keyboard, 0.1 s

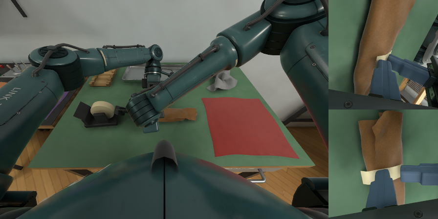R -45 377 281, 0 84 55, -13 -54 83, 0. L -45 365 319, 0 71 -70, 11 -70 -70, 0. Base. Head 0 50. Camera 1228, 0 77 64, 100 0 0

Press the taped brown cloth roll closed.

L> f1
